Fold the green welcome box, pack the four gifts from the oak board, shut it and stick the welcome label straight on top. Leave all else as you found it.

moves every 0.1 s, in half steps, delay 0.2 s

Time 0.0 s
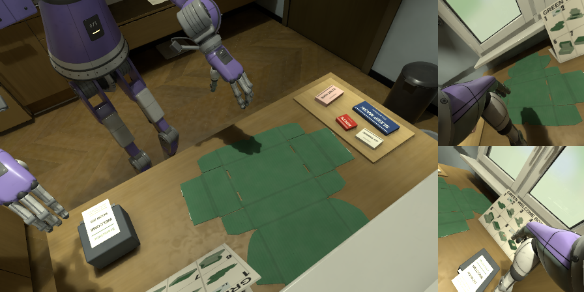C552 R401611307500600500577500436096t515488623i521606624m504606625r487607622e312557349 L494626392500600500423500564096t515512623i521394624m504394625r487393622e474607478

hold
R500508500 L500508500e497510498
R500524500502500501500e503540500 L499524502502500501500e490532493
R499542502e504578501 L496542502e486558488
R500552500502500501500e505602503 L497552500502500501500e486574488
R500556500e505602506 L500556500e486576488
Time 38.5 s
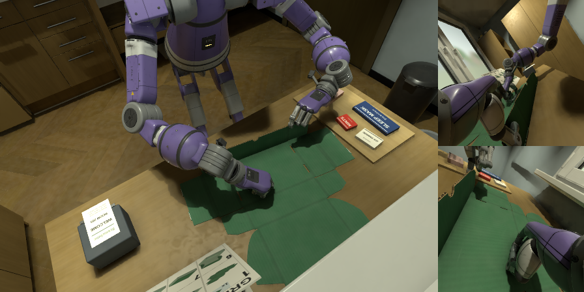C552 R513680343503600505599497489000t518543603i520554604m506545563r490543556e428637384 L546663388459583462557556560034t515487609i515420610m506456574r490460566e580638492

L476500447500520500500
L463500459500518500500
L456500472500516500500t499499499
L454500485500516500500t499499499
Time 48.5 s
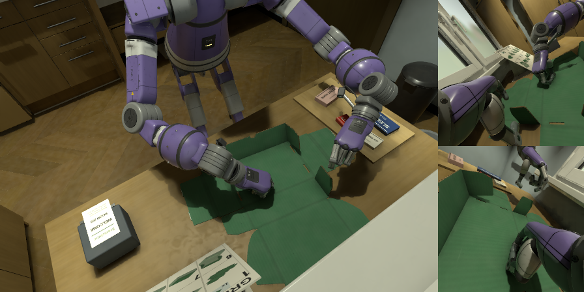C552 R513680343503600505599497489000t518543603i520554604m506545563r490543556e428637384 L566655351481594471555535576034t516487609i515420610m506456574r490460566e583631451

L541542585511500478500
L541546578511500481500
L542552569509500484500
L535554554505500489500
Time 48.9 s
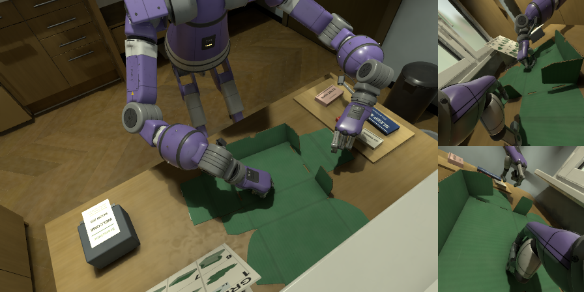C552 R513680343503600505599497489000t518543603i520554604m506545563r490543556e428637384 L576663369496597477560521577034t516487609i515420610m506456574r490460566e589628468

L526552536
L516542516502500497500
L508530503501500498500
L501516498
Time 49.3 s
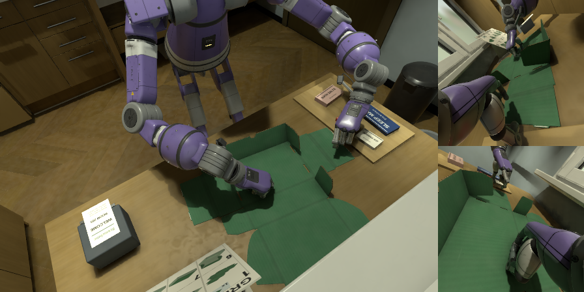C552 R513680343503600505599497489000t518543603i520554604m506545563r490543556e428637384 L583673380503598480561515578034t516487609i515420610m506456574r490460566e591627479

hold
hold
hold
R492530504 L487496494498500503500
R492528504 L474490489495500507500
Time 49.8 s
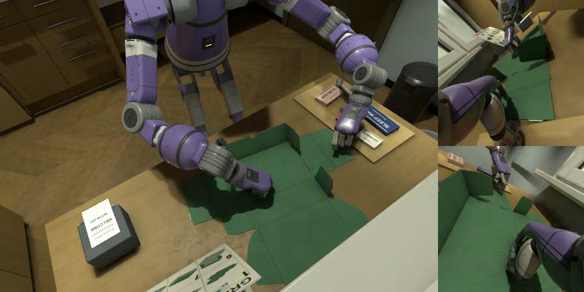C552 R513680343503600505599497489000t518543603i520554604m506545563r490543556e428637384 L583676380503598480561514578034t515487609i515420610m506456574r490460566e590628479

R492524504 L455494481495500507500
R492522504 L448506476495500504500
R492518504 L461514482
R492516504i503484491 L485518494
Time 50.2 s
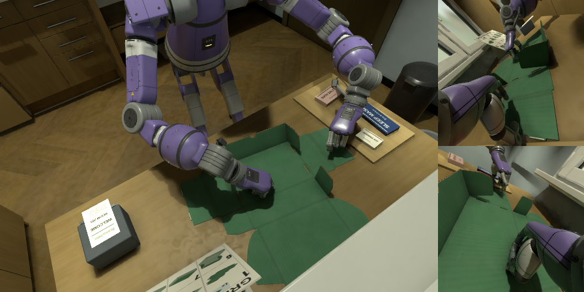C552 R513680343503600505599498489000t518543603i520554604m506545563r490543556e428637384 L576675377500597477560518578034t515487609i515420610m506456574r490460566e589629479

Rt503516489i503483491 L498516499
L500514500
Rt503517488 L500512500
Ri503483490
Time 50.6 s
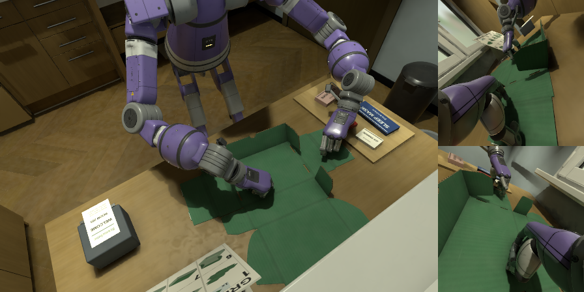C552 R512680343502600505599498489000t518544604i519554605m506545563r490543556e428637384 L573677376500597476560519577034t516486609i515420610m506456574r490460566e587632477

hold
Lt500501502
hold
R491518506 L496510502
R487518508500498503500 L491510506t500501502
R481518509500496503500 L484512513500498503500
R476518513500494503500 L475510519500496503500t502502502
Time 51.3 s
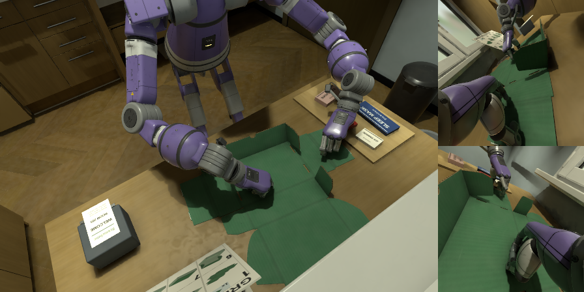C552 R512680343502600505599498489000t518544604i520554605m506545563r490543556e428637384 L573677376500597476560519578033t515486609i515420610m506456574r490460566e587632478

R472518515 L471510524499494502500t504502503
R469518517502494504500 L466510527500494500500t505503503
R467518519502492504500 L464510531502494501500t506503503
R466518517501492506500 L461512531500494503500t507504502
